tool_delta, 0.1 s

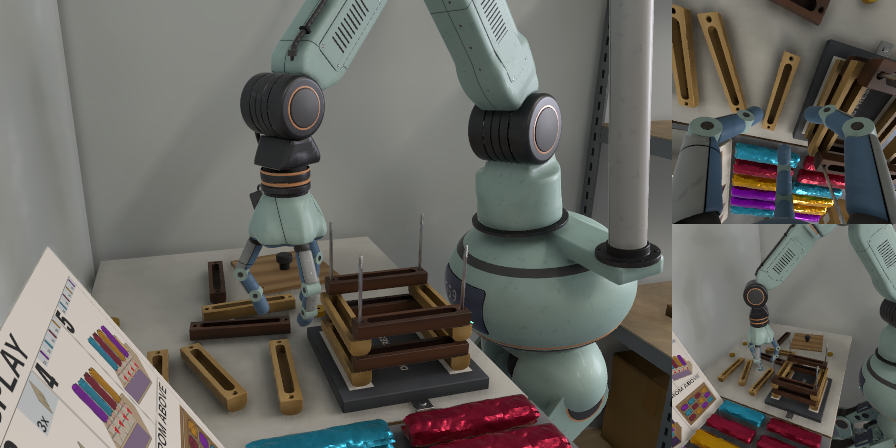R -59 329 689, 1 100 1, 100 -1 0, 55, tips 0 -36 147, 31 18 147, -31 18 147. Base. Camera 444, 0 31 95, 100 0 0

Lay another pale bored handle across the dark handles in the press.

R500501539500500481501t500500500i501501500m499500499 B500500500
